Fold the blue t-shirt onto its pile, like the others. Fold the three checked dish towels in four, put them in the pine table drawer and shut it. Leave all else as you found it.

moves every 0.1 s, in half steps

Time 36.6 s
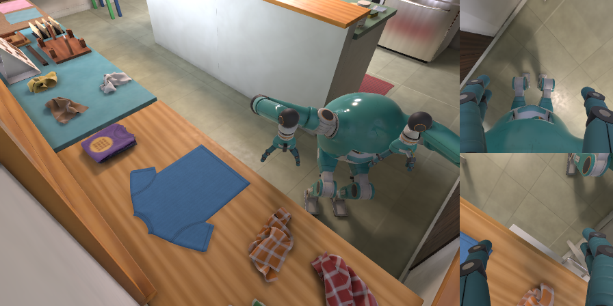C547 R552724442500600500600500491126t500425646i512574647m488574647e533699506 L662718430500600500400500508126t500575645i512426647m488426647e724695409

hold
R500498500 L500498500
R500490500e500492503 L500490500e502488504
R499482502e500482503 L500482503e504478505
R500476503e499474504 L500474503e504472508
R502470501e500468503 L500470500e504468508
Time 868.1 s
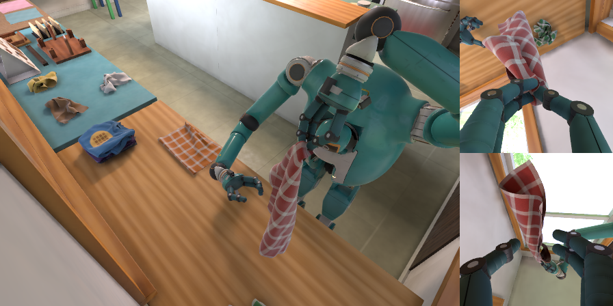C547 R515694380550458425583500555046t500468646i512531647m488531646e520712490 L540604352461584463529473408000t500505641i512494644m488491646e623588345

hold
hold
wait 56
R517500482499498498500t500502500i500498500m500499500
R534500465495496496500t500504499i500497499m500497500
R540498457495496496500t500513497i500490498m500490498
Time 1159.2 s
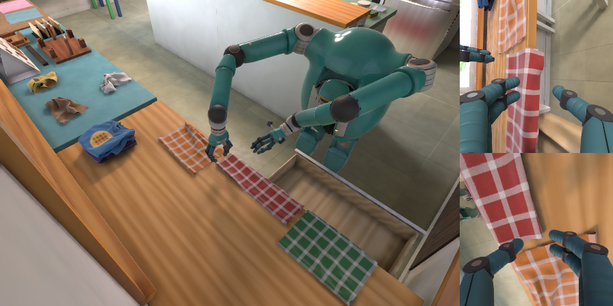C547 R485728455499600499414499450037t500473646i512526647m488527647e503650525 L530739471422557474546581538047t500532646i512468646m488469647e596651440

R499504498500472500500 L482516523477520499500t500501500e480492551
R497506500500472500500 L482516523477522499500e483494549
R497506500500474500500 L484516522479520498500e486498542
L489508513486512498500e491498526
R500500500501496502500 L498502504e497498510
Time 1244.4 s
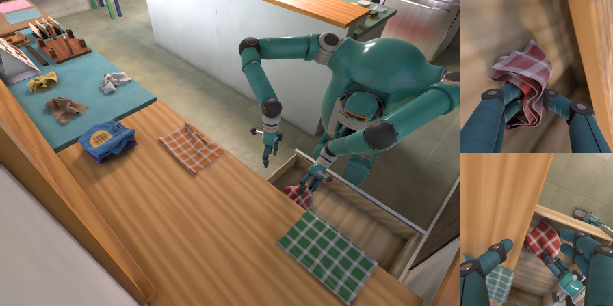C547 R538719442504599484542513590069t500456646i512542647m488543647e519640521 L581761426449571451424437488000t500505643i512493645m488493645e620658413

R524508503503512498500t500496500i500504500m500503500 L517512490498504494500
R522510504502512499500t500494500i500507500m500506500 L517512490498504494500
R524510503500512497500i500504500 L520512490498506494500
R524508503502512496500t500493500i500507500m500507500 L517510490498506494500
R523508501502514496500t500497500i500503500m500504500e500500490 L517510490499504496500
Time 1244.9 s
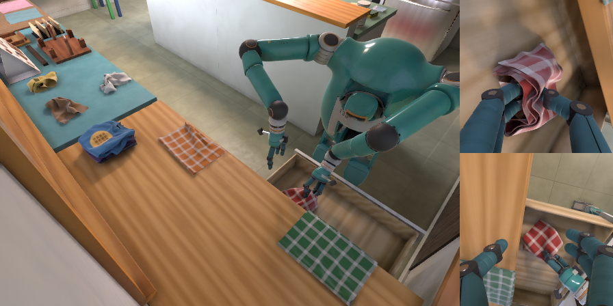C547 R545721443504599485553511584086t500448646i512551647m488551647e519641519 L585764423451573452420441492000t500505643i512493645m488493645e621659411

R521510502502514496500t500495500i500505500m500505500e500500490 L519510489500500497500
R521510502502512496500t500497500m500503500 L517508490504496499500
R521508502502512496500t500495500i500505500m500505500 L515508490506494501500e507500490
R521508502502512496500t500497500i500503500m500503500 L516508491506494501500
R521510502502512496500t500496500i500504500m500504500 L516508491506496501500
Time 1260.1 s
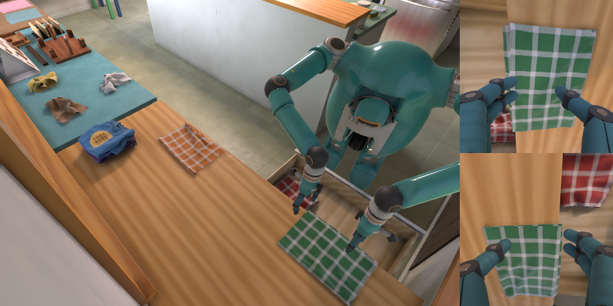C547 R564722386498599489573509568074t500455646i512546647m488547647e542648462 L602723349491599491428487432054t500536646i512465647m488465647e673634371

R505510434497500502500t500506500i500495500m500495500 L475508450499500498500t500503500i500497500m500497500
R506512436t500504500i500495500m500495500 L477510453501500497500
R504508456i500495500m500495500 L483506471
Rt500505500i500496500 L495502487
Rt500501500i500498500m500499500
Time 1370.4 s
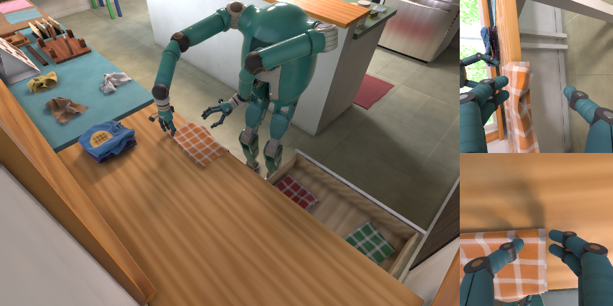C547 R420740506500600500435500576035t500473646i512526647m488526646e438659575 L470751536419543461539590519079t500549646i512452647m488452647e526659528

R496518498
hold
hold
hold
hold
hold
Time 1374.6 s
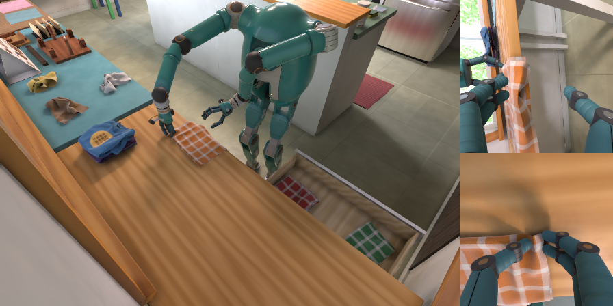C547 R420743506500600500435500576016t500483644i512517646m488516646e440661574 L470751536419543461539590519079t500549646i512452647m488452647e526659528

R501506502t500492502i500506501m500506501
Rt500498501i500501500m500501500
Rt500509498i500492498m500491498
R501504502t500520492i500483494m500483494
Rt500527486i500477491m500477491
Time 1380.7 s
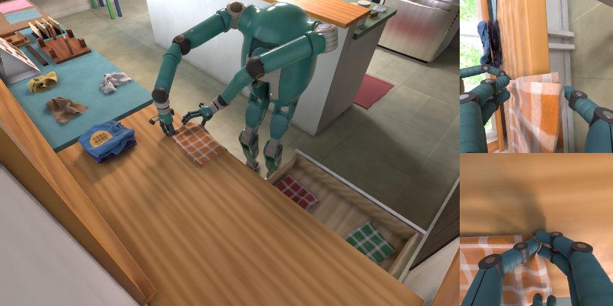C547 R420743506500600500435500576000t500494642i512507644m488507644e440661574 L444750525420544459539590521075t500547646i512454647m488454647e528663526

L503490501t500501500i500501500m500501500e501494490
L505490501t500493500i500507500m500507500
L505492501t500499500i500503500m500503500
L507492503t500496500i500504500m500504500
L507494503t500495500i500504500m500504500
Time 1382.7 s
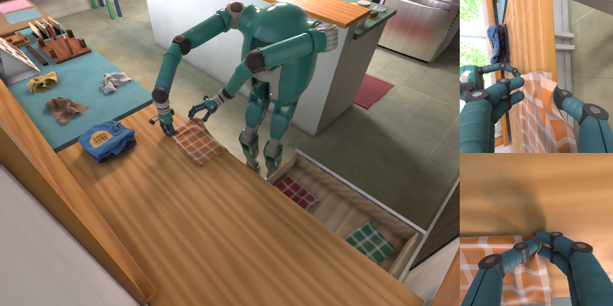C547 R420743506500600500435500576000t500494642i512507644m488507644e440661574 L451741529420544459539590521034t500526645i512474647m488475647e527654523

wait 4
L499502498
hold
hold
hold
Lt500499500i500501500m500501500
L498502501t500497499i500503499m500502499
L499504503498498501500t500489497i500508498m500508498
Lt500495500i500505500m500505500
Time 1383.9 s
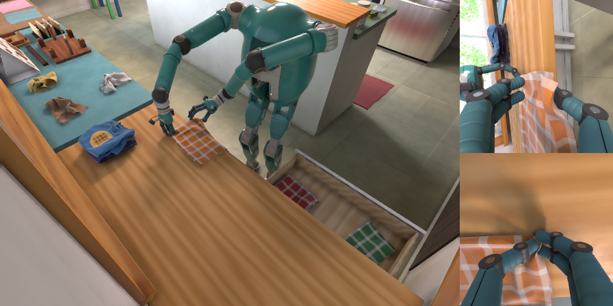C547 R420743506500600500435500576000t500494642i512507644m488507644e440661574 L451742529420544458539590520029t500523645i512477646m488477646e527655523

L501504502t500497501i500504501
L502504499t500498501i500503501m500503501
L502504499t500496500i500505500m500504500
L500504500t500495500i500505500m500504500
L501504502t500496500i500505500m500504500
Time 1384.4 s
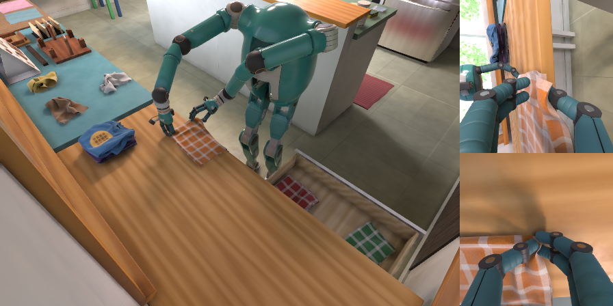C547 R420743506500600500435500576000t500494642i512507644m488507644e440661574 L451743529420543458538590520016t500517645i512484647m488483646e527656524

L501506502t500496500i500505500m500504500
L503506501t500496500i500505500m500504500
Lt500496500i500505500m500504500
L501504502t500496500i500505500m500504500
Lt500496500i500506500m500504500
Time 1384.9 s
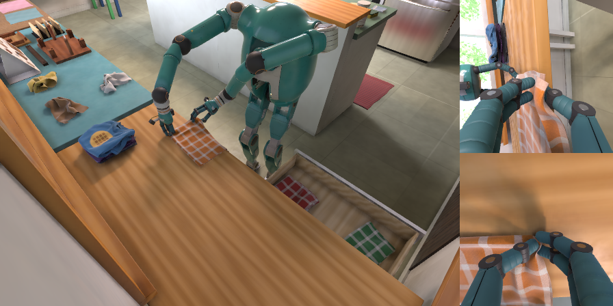C547 R420743506500600500435500576000t500494642i512507644m488507644e440661574 L452744530420543458538590520004t500511645i512491647m488488646e527657524

Lt500496500i500506500m500505500
Lt500496500i500506499m500505500
Lt500495500i500507499m500505500
Lt500494500m500506500
Lt500498499m500506500
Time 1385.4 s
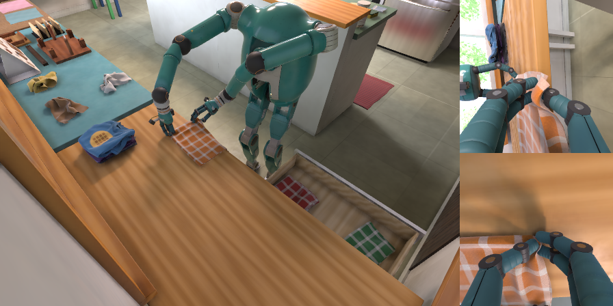C547 R420743506500600500435500576000t500494642i512507644m488507644e440661574 L452744530420543458538590520000t500508647i512494648m488493647e527657524

Li500504498m500507499
Lt500484493i500514494m500511495
Lt500473485i500521489m500518490
Lt500466478i500527484m500523485
hold
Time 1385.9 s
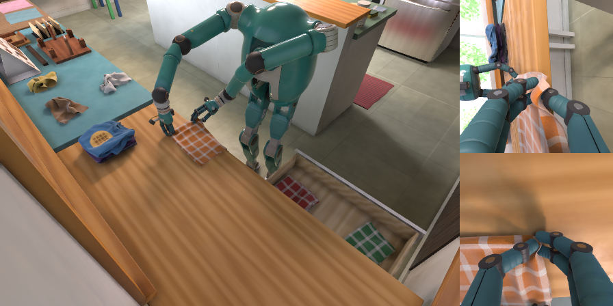C547 R420743506500600500435500576000t500494642i512507644m488507644e440661574 L452744530420543458538590520000t500507646i512495648m488496647e527657524

Lt500468479
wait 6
R502502499500500500500 L501496497510494506500
R503498498498500501500 L502492496521488511500
R504496495497500499500 L504490495526486512500e504498484
R506492494497500499500 L504490495527484514500e501492490
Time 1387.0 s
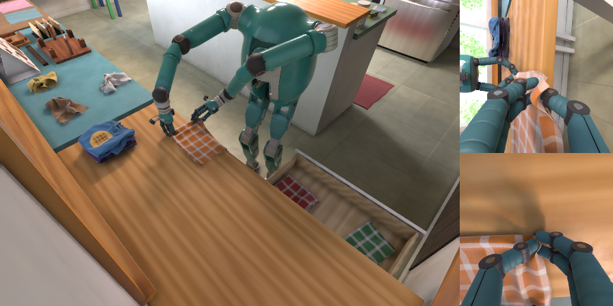C547 R420743506500600499435501576000t500495642i512507644m488507644e439661574 L452743529420544458531589534000t500507646i512495648m488496647e528657521

R506490494496500500500 L503488493527484514500e500492493
R506490494 L506490494526486512500e502492492
R506490494497500499500 L506490494524486514500e502492492
R508492493496500498500 L506490494525484515500e502494492
R506492494 L506490494527484514500e501492490
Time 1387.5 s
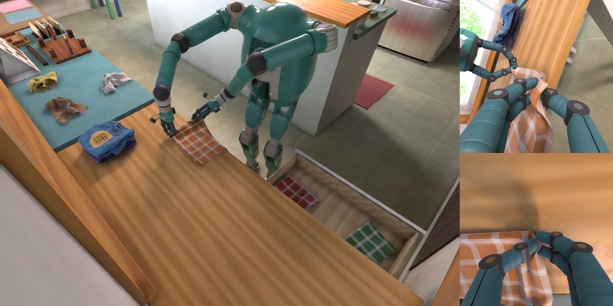C547 R422740504500600495435504576000t500495642i512507644m488507644e438660576 L454740528421543457512580558000t500506646i512495648m488497647e528654519

R508488493497500499500 L505488492526484512500e503488489
R509490492498500501500 L508490493524484514500e502492492
R507490491499500503500 L507488491523484515500e501492495
R508490490500500504500 L508488490524486516500e501492495
R510488489 L508488490524484516500e503490493
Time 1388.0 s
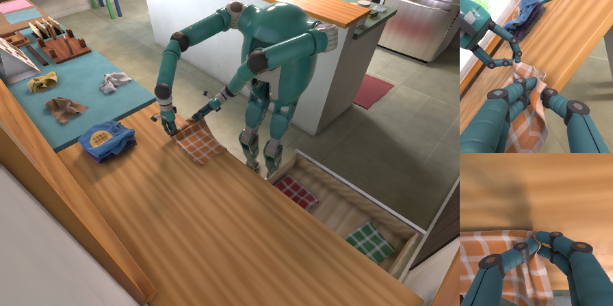C547 R424737502499600494435504576000t500495642i512507644m488507644e438658575 L455736526421543455494567574000t500506646i512495648m488497647e529651516

R511488491499500503500 L508490490523484515500e501492495
R510488489500500504500 L509488492523484515500e502492492
R510488489500500504500 L510486489524484516500e503492489
R512486486499500503500 L511486487524484516500e503490489
R511486487499500503500 L512488488524484516500m500522487e503490489
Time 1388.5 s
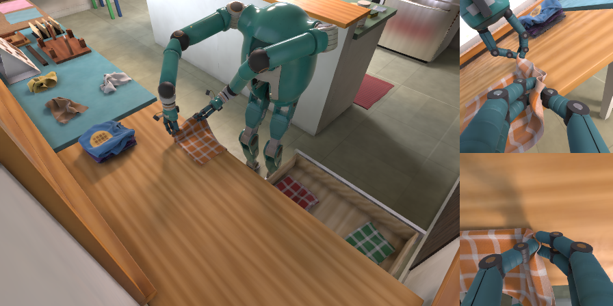C547 R426733499496600494435502576000t500495642i512507644m488507644e439656573 L458733523422541453473547584000t500506646i512495648m488497646e529649514

R512486488500500504500 L510486489524484516500e505492488
R513484487499500505500 L511486487523484515500e506490487
R512484486 L511486487520486514500e506490487
R508492493 L508492493512492509500e505496492
R503500498 Le501500497
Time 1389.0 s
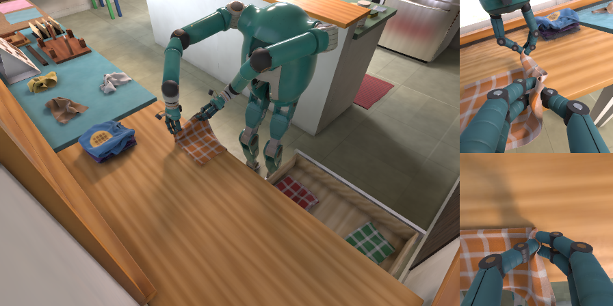C547 R430729495492599493435500576000t500495642i512507644m488507644e440653571 L461729520423540450456524587000t500506646i512495648m488497646e531647511

hold
R500502500 L500502500500500500500
L500500500
hold
R500502500501500502500
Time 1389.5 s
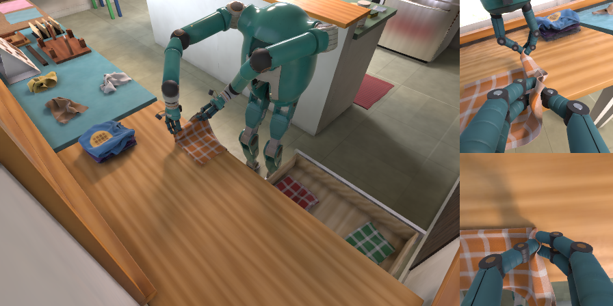C547 R430729495493599493435500576000t500495642i512507644m488507644e440653571 L461729520423539450456524587000t500506646i512495648m488497646e531647511

hold
R500500500
hold
hold
hold
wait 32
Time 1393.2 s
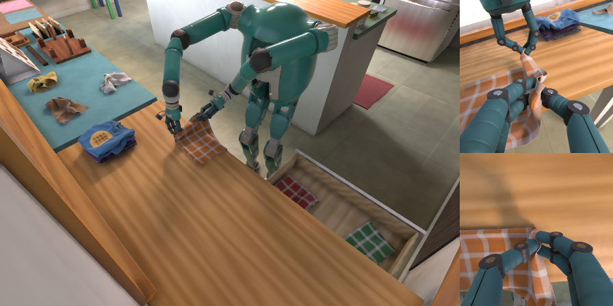C547 R430730495492599493435500576000t500495642i512507644m488507644e440653571 L461729520423539450456524587000t500506646i512495648m488497646e531647511

hold
hold
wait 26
R508490490498498501500 L510490489507494503500
R517480481498498504500 L518482480512490509500
R522476475499500505500 L521478476513488511500e511484479
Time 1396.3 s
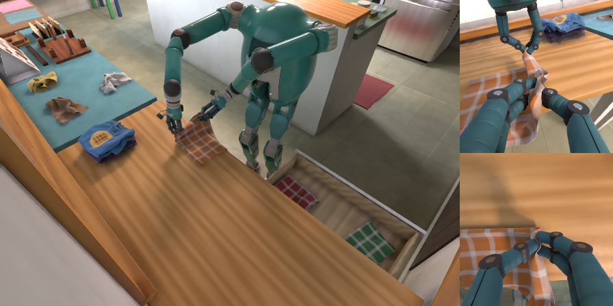C547 R432727493490599492434499575000t500495642i512507644m488507644e441652570 L463726517424539449451517586000t500506646i512495648m488497646e532646508

R521482476499500505500 L522482478512486509500e510486482
R519484477499500505500 L522484478512486509500e512490481
R520488479499500505500 L522490478513486511500e512494481
R520490479499500505500 L519492477513486511500e510496482
R520496479499498505500 L520498479512488509500e510498482
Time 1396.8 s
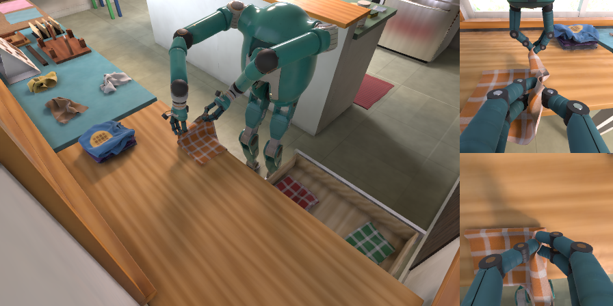C547 R437723486485598491434497575000t500495642i512507644m488507644e444650565 L469723511427539444440502580000t500506646i512495648m488497646e535643503

R518498480499498505500 L520500479512488509500e508498486
R517500481499500505500 L520500479513488511500e508496490
R517506481499500505500 L518504480513486511500e507500491
R517508481497500507500 L517508478511486510500e505502492
R518512483497500507500 L518512480512488509500e503504493
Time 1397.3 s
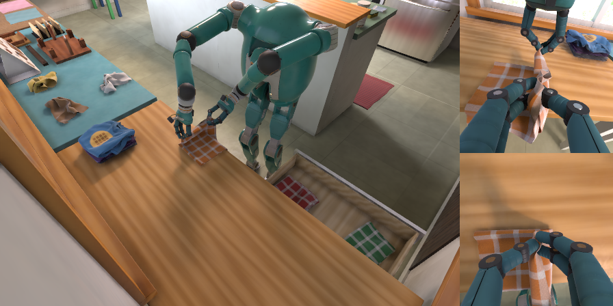C547 R442725481480597489434494575000t500495642i512507644m488507644e449651560 L474725505430539440431487571000t500506646i512495648m488497646e537643500

R517510481497500507500 L518510480513488511500e505502492
R517510481498500504500 L518510480512488512500e506504494
R517512481499500505500 L518512480512488512500e506506494
R517514481497500507500 L518512480515484514500e504506495
R519516482497500507500 L518516480519482517500e504508495
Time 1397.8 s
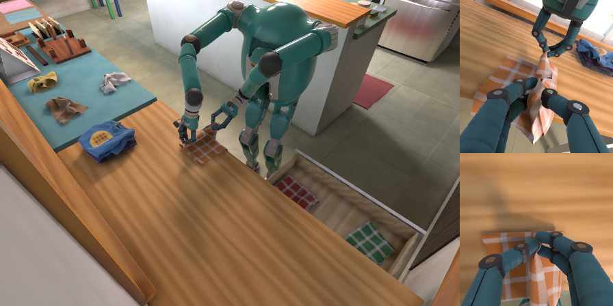C547 R446728476475596487434493575000t500495642i512507644m488507644e454653555 L479728499434539436425470559000t500505645i512495648m488497646e538644498

R517516481497500507500 L517516478521482520500e504508495
R517516481496500505500 L517516478519482521500e502508496
R518518483496498505500 L517518481519482521500e504512495
R514516485497500507500 L516516484521482520500e506512494
R514514485 L516512484521482520500e508510490
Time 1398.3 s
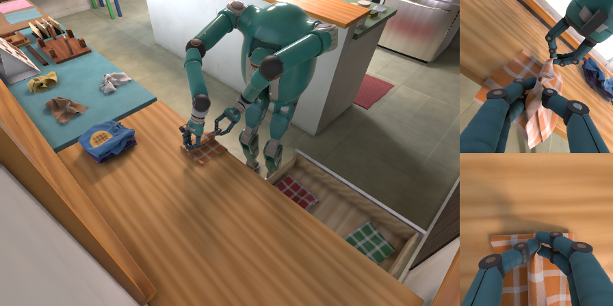C547 R450732471470594484434491575000t500495642i512507644m488507644e460655551 L484732494437539433425446538000t500505646i512494648m488497646e539647497

R512514486498500504500 L514512485520482518500e508512490
R512514486498498504500 L512512486518482519500e510514489
R511510487498500504500 L511510487518482519500e510514489
R512512488498500504500 L512512488521482520500e512514488
R510512489 L512510488521480520500e512514488
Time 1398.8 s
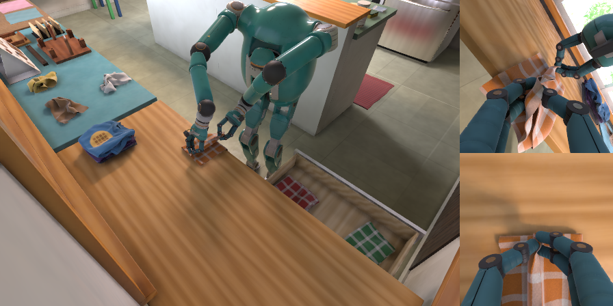C547 R454735467467593482434491575000t500495642i512507644m488507644e465658548 L487735490442540429433427514000t500505645i512494648m488498646e542651494

R510508489498500504500 L510508489519480521500e513512487
R510510489 L510510489519482521500e513514487
R508508490498500504500 L508508490520482518500e513512487
R507508491 L507506491519482517500e514510489
R504504495499500503500 L504504495512490512500e509506495
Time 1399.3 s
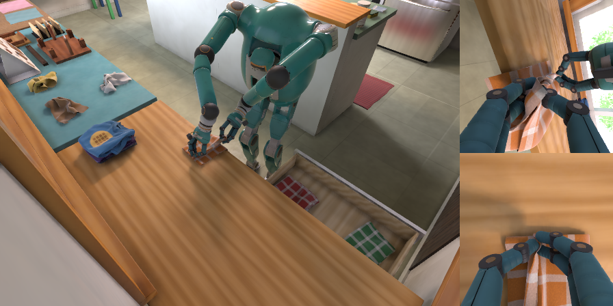C547 R456737465465592481435490575000t500495642i512507644m488507644e469660546 L490737487447543427446416490000t500505645i512494648m488498646e546654491

hold
hold
hold
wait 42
R500502500t500518489i500484492m500483492
R501502497t500515492i500487494m500486494
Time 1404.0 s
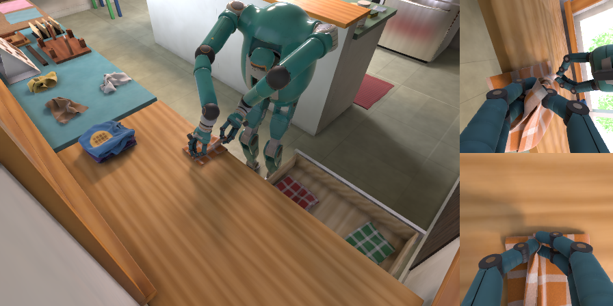C547 R456737465464591481435490575000t500495642i512507644m488507645e470660546 L490737487446543427447416490000t500505645i512494648m488498646e546654491

R501502497499498498500t500510495i500491496m500490496
R502502499t500498501i500501501m500501500
Rt500490503i500508502m500507501
R502500499t500489503i500509502m500508502
Rt500490503m500508502
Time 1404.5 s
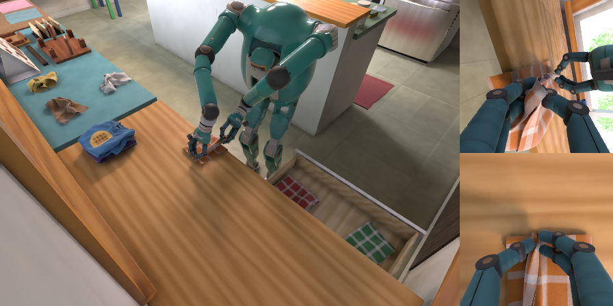C547 R456738465465592480434491574009t500487645i512513646m488512646e470661546 L490737487446543427447416490000t500505645i512494648m488498646e546654491

Rt500496501m500504501
Rt500499500i500501500m500501500
Rt500499500i500502500m500501500
hold
Rt500497500i500503500m500503500
R501500497t500498500
hold
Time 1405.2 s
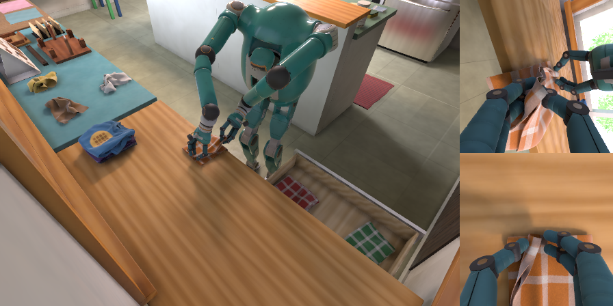C547 R456738464465592480434491574021t500480646i512519647m488518647e470661546 L490737487446543427447416490000t500505645i512494648m488498646e546654491

hold
hold
R503500498
R504500495
R508500493
R511498491
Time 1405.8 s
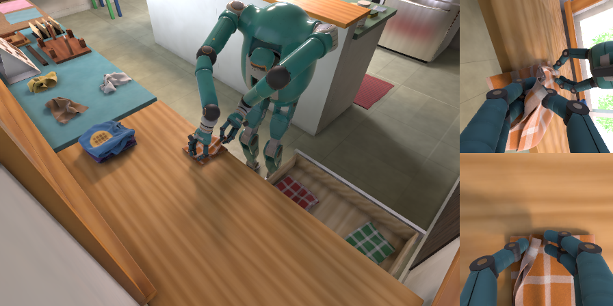C547 R457738463465592480434491574022t500480646i512519647m488519647e472661545 L490737487446543427447416490000t500505645i512494648m488498646e546654491

R513498487
R513498487
R513500487
R514498485
R514498485
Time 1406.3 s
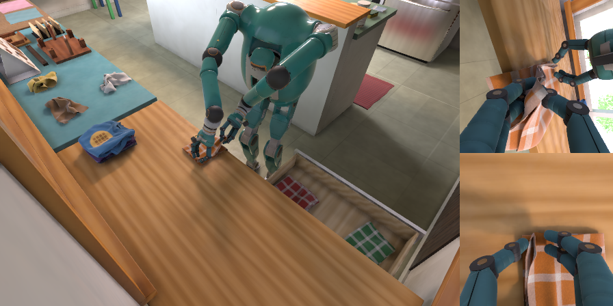C547 R461737460465592480434491574022t500480646i512519647m488519647e480662542 L490737487446543427447416490000t500505645i512494648m488498646e546654491

R513496487
R512494486
R512492486
R512490488
R508486490t500498500i500501500m500501500
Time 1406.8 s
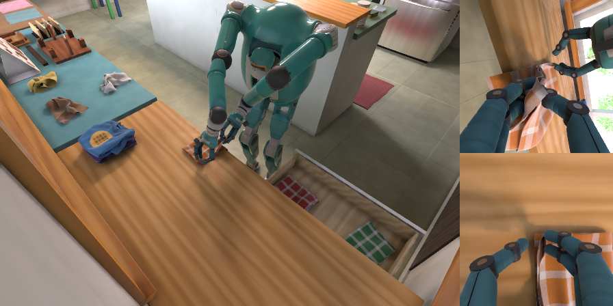C547 R464735456465592480434491574022t500480646i512519647m488519647e490662539 L490737487446543427447416490000t500505645i512494648m488498646e546654491

R503480493502500496500
R500476500503500493500t500498500i500502500m500503500e489484497
R499470503502500492500i500502500m500502500
R494466506502500492500t500498500i500503500m500503500
R495460508502500492500t500498500
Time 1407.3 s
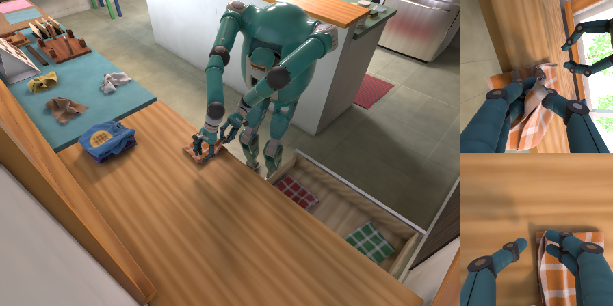C547 R465728456470594482433493574027t500478646i512521647m488522647e486657539 L490737487446543427447416490000t500505645i512494648m488498646e546654491

R496460509502500492500
R497472507
R499492503501498497500
hold
hold
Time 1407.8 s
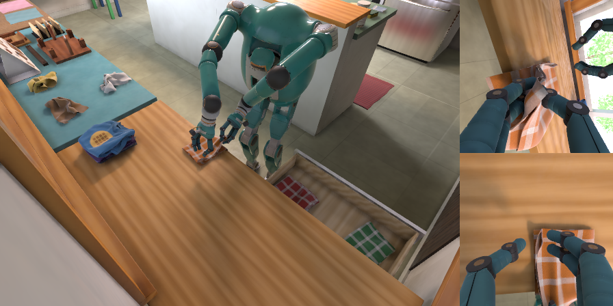C547 R464723457474595482433495574030t500476646i512523647m488523647e479654541 L490737487446543427447416490000t500505645i512494648m488498646e546654491

hold
hold
hold
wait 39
L502502499501498502500t500471481
L501502497503496501500t500478486i500522488m500515491
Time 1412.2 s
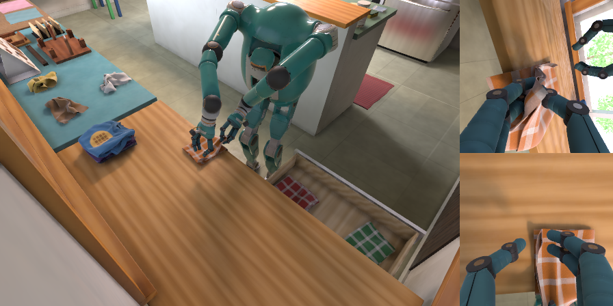C547 R464723457474595482433495574030t500476646i512523647m488523647e479654541 L490738487447543427447416489000t500505645i512494648m488498646e546654491

L501502497503496501500t500495496i500505495m500500497
L502502499504496502500t500502500i500500498m500496500
Lt500512501i500491499m500487501
L502500499t500513501i500490499m500488500
Lt500510500m500491500
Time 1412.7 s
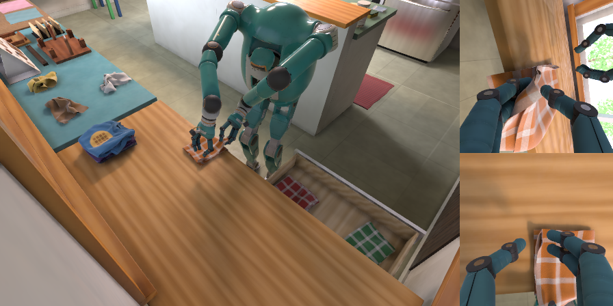C547 R464723457474595482433495574030t500476646i512523647m488523647e479654541 L490738487448544427449415486013t500516646i512486646m488485646e547655490

Lt500502500i500497500m500497500
Lm500501500
Lt500501500i500499500m500499500
Lt500501500i500499500m500499500
Lt500503500i500497500m500497500
L502500499
Lt500502500m500498500
L506500499501500502500
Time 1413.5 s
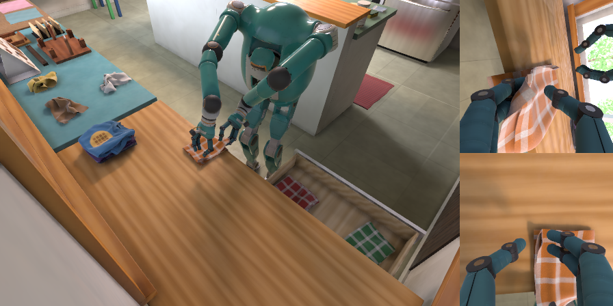C547 R464723457474595482433495574030t500476646i512523647m488523647e479654541 L491738487448544427449415486022t500520646i512481646m488481646e547655490

L508500498502498503500t500501500i500499500m500499500e501496497
L511500496503498505500m500499500e497492499
L513500495503498505500t500501500i500499500m500499500e498488501
L518502494503498505500i500499500e498488501
L520502495505498504500t500501500i500499500m500499500e498488501
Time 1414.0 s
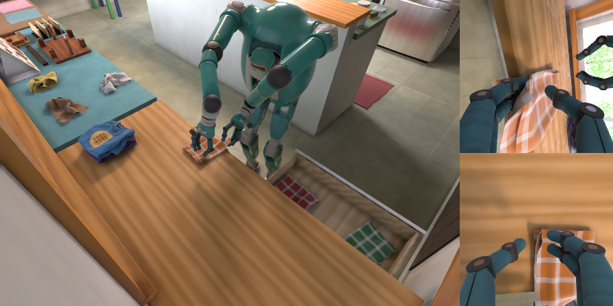C547 R464723457474595482433495574030t500476646i512523647m488523647e479653541 L495738485447544427453414482024t500521646i512480646m488480647e547652490

L520504498505498504500t500501500i500499500e497490499
L517500497503498505500t500502500i500498500m500498500e497488502
L518502499506498506500e493488504
L518500499506498506500t500503500i500497500m500497500e493486504
L520502502506500506500e491486505
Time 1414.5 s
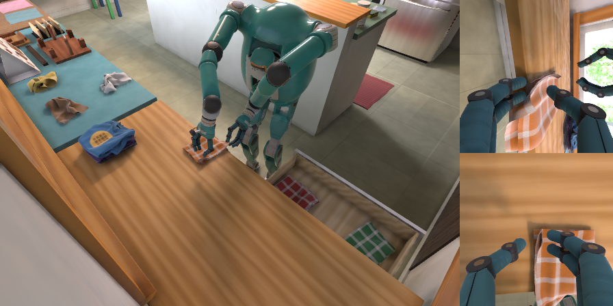C547 R464723457474595482433495574030t500476646i512523647m488523647e479654541 L499739485446544429458412478029t500524646i512477647m488477647e546650490

L520500502506500506500t500503500i500497500m500497500e492484507
L522502506508498505500e492488507
L520500509508498505500t500504500i500496500m500496500e492490510
L520502518509498507500t500504500i500496500m500496500e487494513
R500498500 L520502523511498510500e483494519
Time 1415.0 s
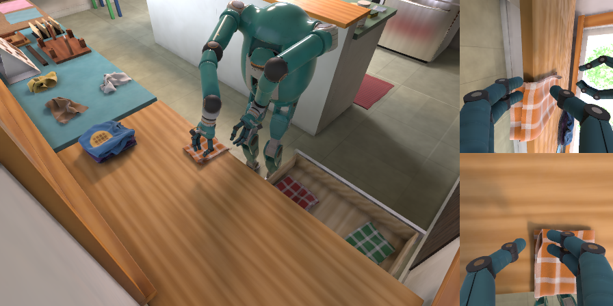C547 R464723457474595482433495574030t500476646i512523647m488523647e479654541 L505739489444546432463412470039t500529646i512473647m488473647e543646493

L523506531511498510500t500506500i500494500m500494500e480500521
L522504533511498510500e483504522
L516506523e489506513
L505500509
L500500500500500500500
